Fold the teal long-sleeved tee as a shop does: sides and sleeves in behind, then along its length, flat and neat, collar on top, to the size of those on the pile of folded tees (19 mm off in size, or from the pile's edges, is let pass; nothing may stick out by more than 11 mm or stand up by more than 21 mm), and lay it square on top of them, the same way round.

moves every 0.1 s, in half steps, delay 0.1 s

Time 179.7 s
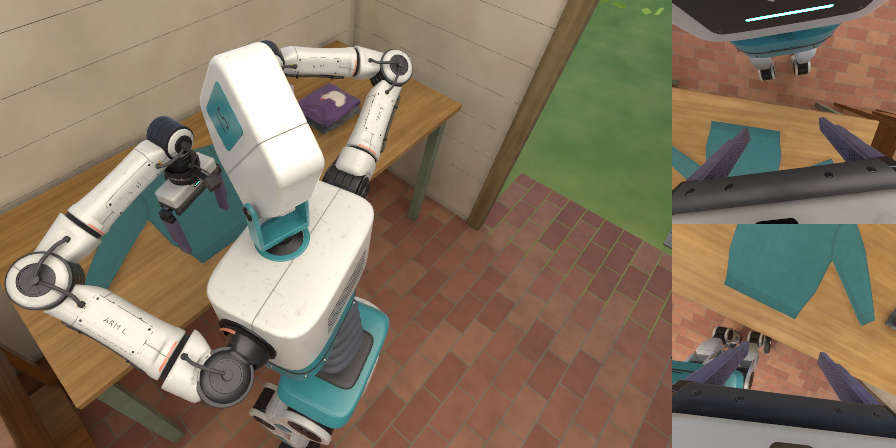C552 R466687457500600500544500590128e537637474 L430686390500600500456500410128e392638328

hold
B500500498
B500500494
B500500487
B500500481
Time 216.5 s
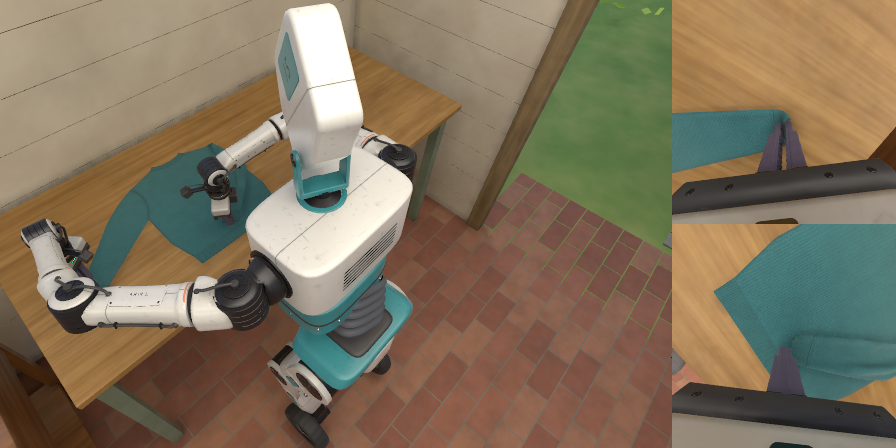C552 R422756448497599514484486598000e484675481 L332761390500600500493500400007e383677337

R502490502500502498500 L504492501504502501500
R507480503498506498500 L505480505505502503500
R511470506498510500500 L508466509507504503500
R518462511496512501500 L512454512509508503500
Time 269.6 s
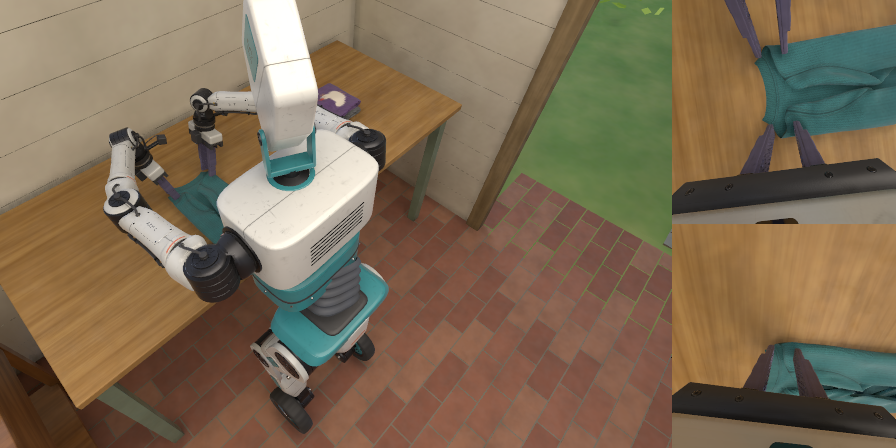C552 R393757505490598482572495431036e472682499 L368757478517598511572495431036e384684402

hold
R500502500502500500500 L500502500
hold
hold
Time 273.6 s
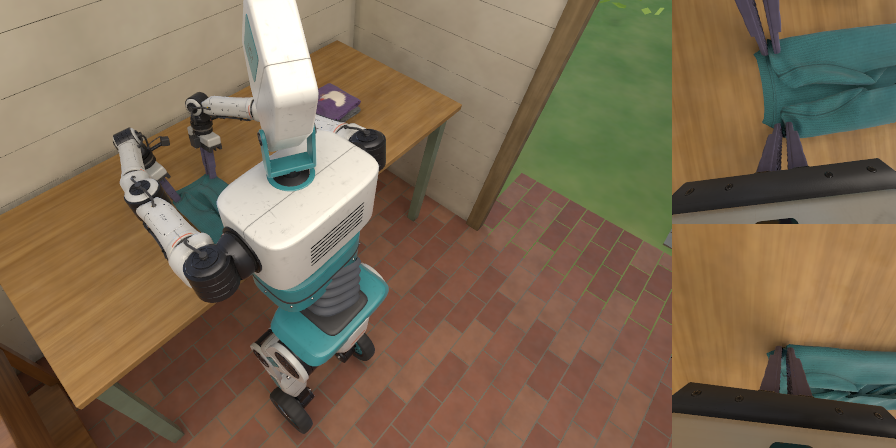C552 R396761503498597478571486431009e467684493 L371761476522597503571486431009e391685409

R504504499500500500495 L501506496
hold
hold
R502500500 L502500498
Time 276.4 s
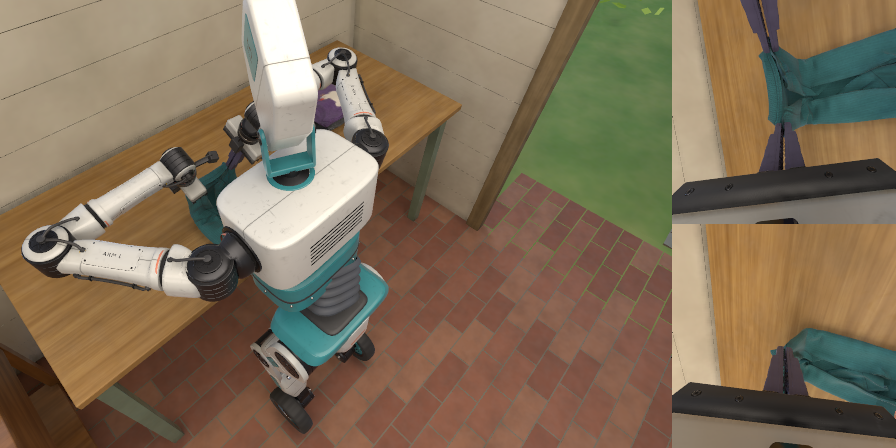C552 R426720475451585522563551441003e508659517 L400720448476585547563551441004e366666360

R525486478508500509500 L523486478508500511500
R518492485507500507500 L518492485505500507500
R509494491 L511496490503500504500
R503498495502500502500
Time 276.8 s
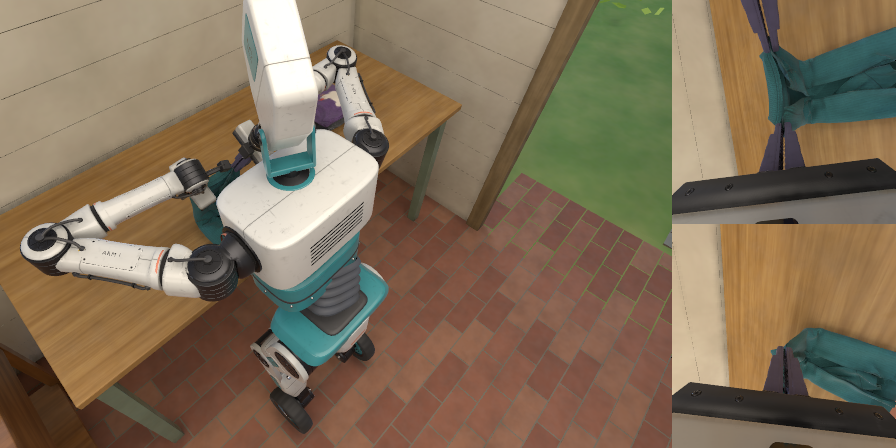C552 R430718472447581526560557444003e507658517 L404718444471581551560557444004e367665361

hold
hold
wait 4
R498500502 B499500500
L498498502 B498500500
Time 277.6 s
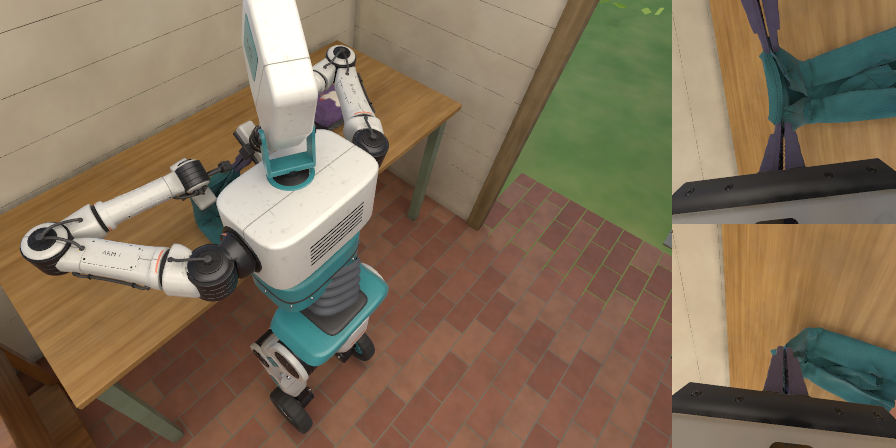C552 R430718471447581526560557444003e507658516 L404718444471581551560557444004e367665361

R496500503 L497498505 B497500500
R495500505 L495500505 B497500500
R495500505 L493500505 B496500500
R493498507 L491500506 B495500500
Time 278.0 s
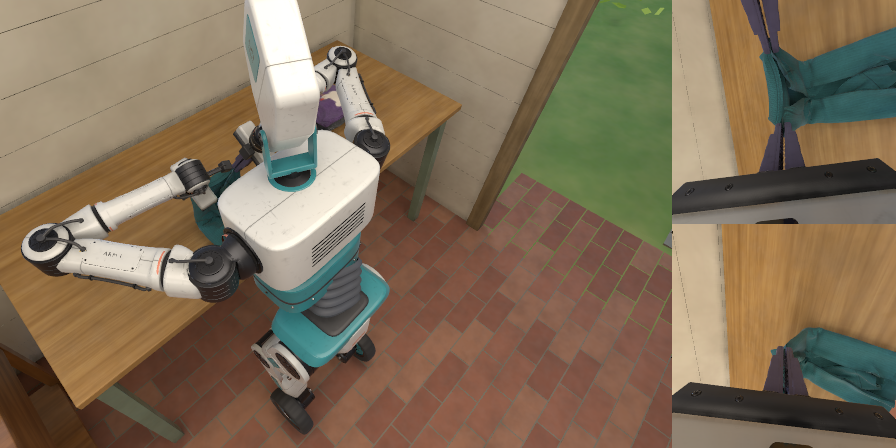C552 R430718471447581526560557444003e508658516 L405718444471581551560557443004e367665360

R491498508 L493500507 B494500500
R491500508 L491500508 B494500500
R489500510 L489500510 B493500500
R488500512e504492499 L487500510 B492500500
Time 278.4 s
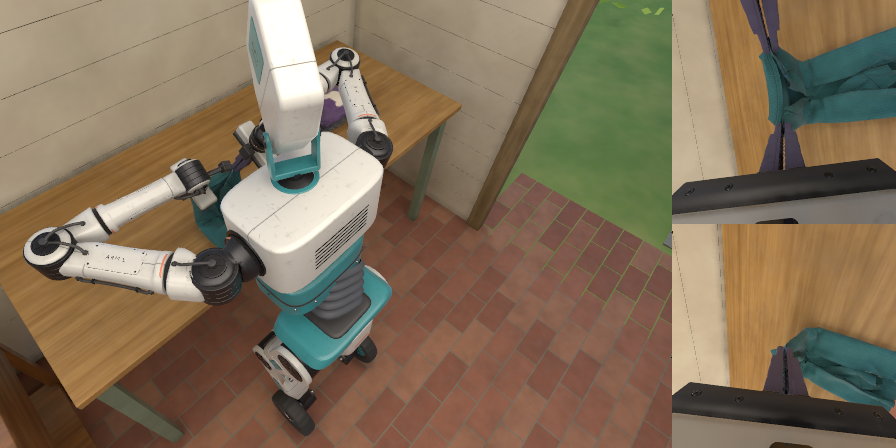C552 R430718471447581526560557444003e511659514 L404718444471581551560557444004e370665357

R488500512e502492498 L487500510 B492500500
R488498512 L486498512 B491500500
R486500514 L484500515 B490500500
R486500514 L486500514 B489500500
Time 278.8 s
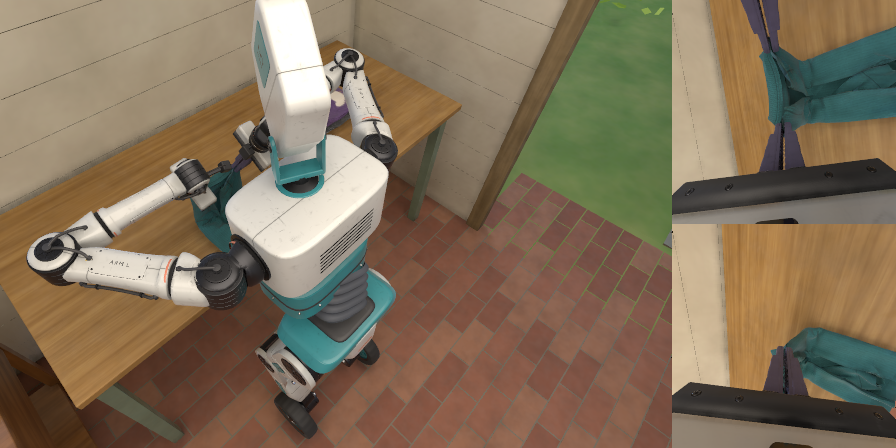C552 R429718472447581526560557444003e514658511 L404718444471581551560557444004e373666355

R484498515 L484498515 B489500500
R482498515 L482498515 B488500500
R480500515 L482500515 B488500500
R481500517 L482500517502500502500 B487500500
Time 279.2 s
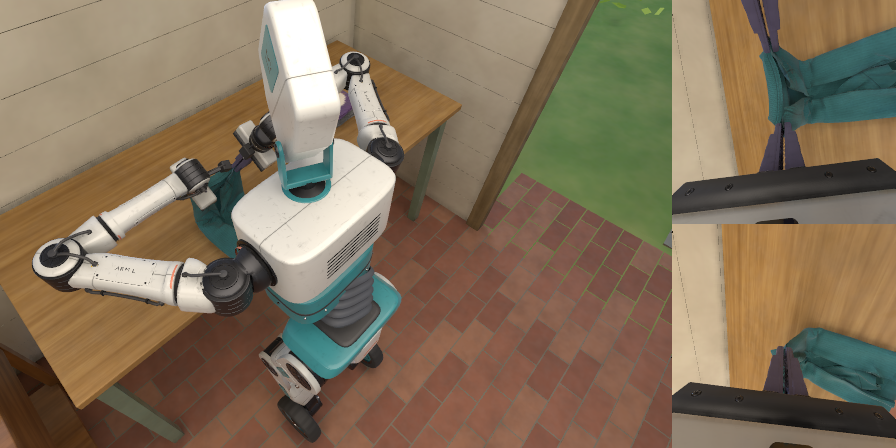C552 R430718471447581526560557444003e517659508 L404718444471581551560557443004e376666352

R481500519 L481500519 B487500500
R481500519 L479500518 B486500500
R479498520 L479498518 B486500500
R479498518 L479498520 B485500500
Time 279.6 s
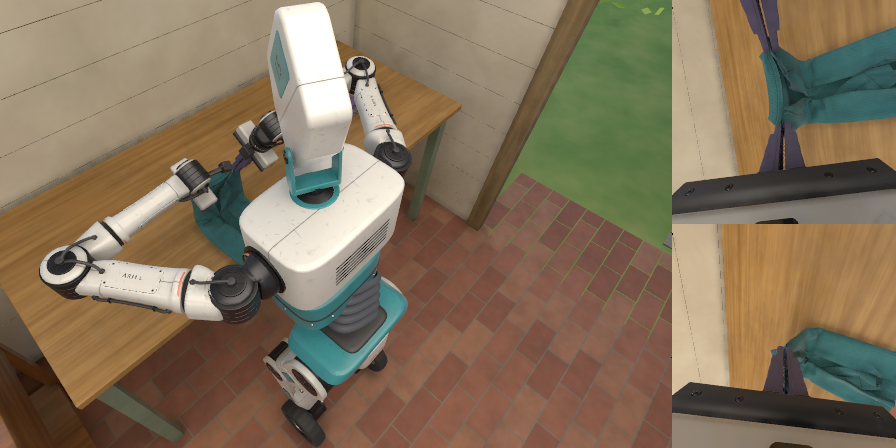C552 R430718472447581526560557444003e522660504 L404718444471581551560557444004e381667348

R477500520 L477500520 B485500500
R477500520 L477500520 B485500500
R477500520 L477500520 B484500500
R477500522 L475500522 B484500500
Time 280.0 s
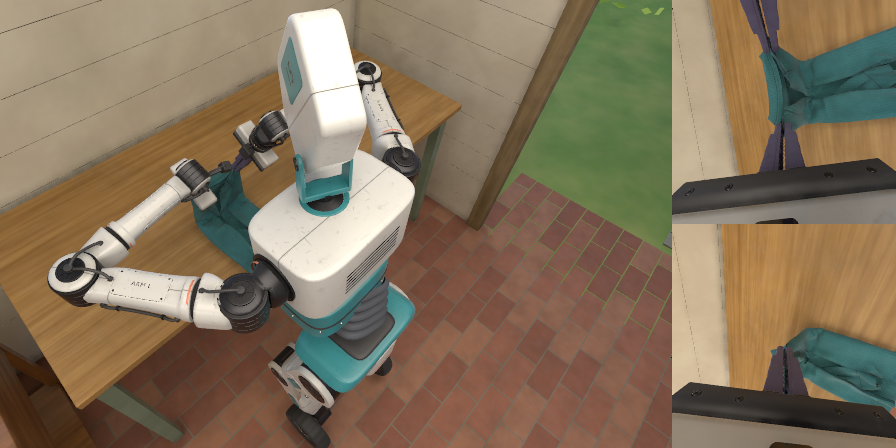C552 R430718472447581526560557444003e525660500 L404718444471581552559557444004e385668345

R477498522 L475498522 B484500500
R475498522 L475498522 B483500500
R475500522 L475500522 B483500500
R475498522 L475500522 B483500500
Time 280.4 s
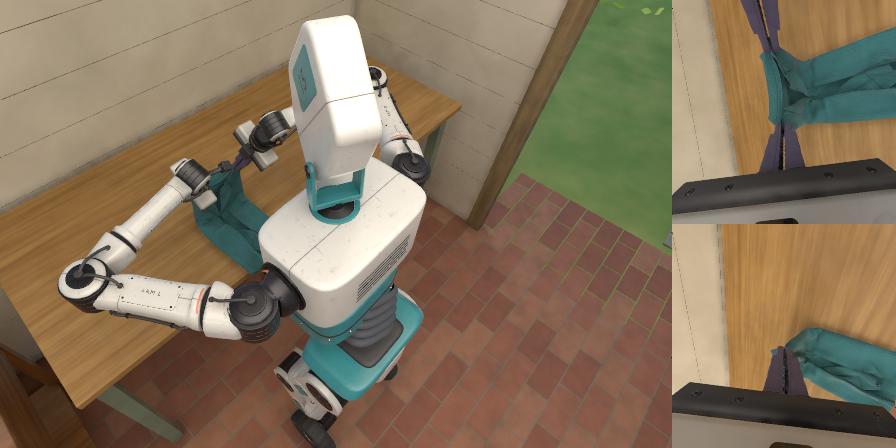C552 R430718471447581526560557444003e529661493 L404718444471581551560557444004e392668342

R475500522 L475500522 B483500500
R475500522 L475500522e502494510 B483500501
R476498524 L475498522 B483500501
R476500524 L475498522 B483500500
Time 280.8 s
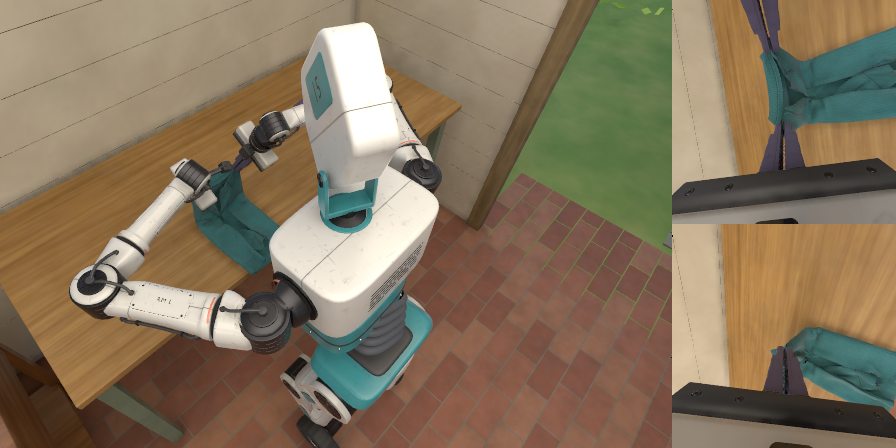C552 R429717471447581526560557444003e532661488 L404718444471581551560557444004e398668339

R475502522 L475502522 B483500499
R473498523 L473500523 B483500500
R475498522 L475498522 B483500500
R475500522 L475498520 B484500500
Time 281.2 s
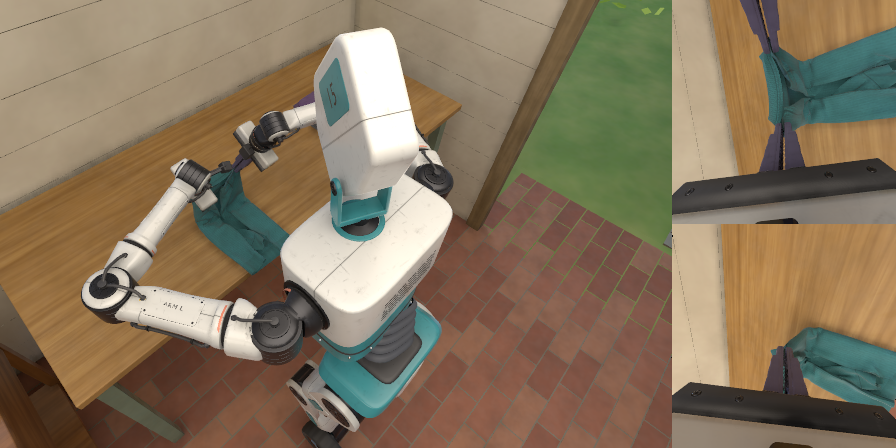C552 R429718471447581526560557444003e535662482 L404718444471581551560557444004e405668337

R475500522 L475500520 B484500500
R477500522 L475500522 B484500500
R477498520 L477500522 B484500500
R477498520 L477498520 B484500500
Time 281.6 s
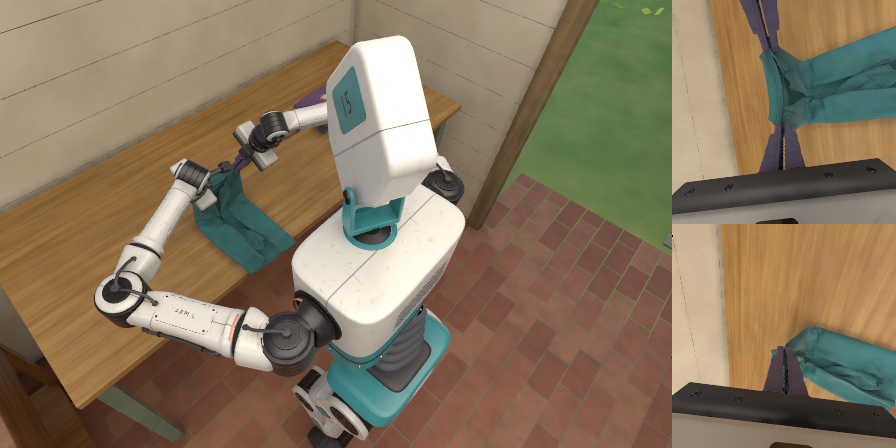C552 R430718471447581526560557444003e537663476 L404718444471581552560557444004e411669336

R477500522 L477500520 B485500500
R479500520 L479500520 B485500500
R479500520 L479500520 B486500500
R481498519 L479498518 B486500500
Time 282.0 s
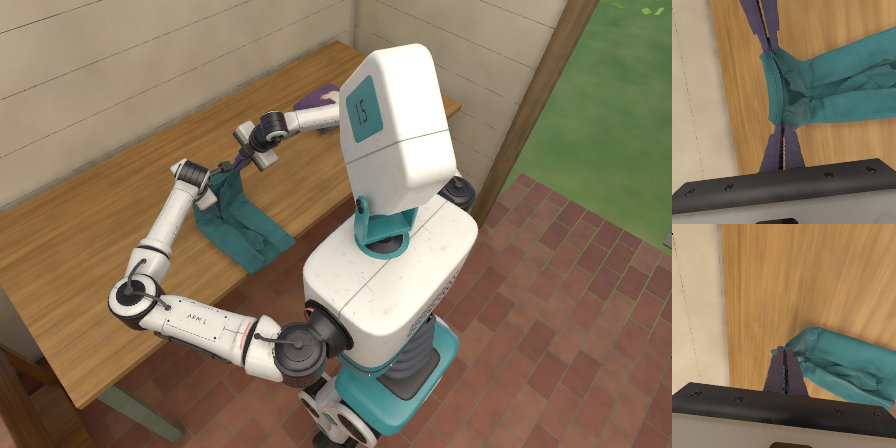C552 R430718471447581526560557444003e539664470 L404718444471581552560557444004e417669335

R481498517 L481498517 B486500500
R481500517 L482500517 B487500500
R482500517 L480500515 B488500500
R482500517 L480500515 B488500500
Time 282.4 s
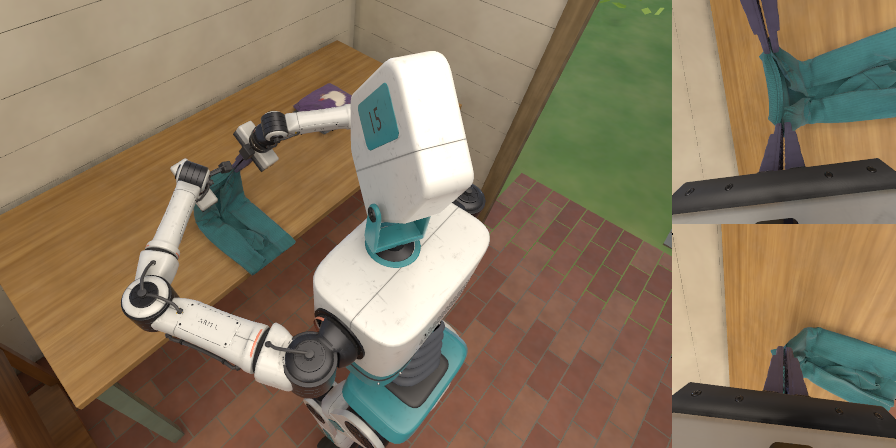C552 R430718471447581526560557444003e540664465 L405718444471581552559558444004e422669334

R482500515 L484500515 B489500500
R484498513 L486498512 B490500500
R486500512 L484500513 B490500501
R488500512 L484500513 B490500501
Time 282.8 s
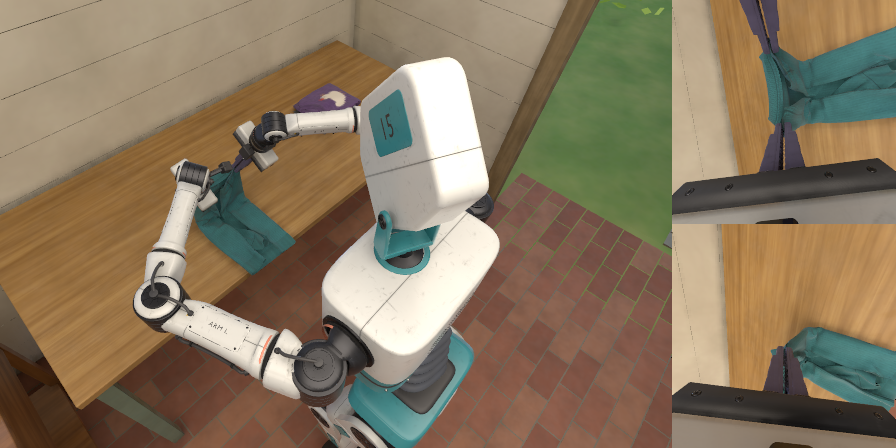C552 R430718471447581526560557444003e540665460 L404718444471581552560557444004e427669334

R488498512 L488498512 B491500500
R488498512 L490498512 B492500499
R489500510 L489500510 B493500500
R491500508 L491500508 B494500500
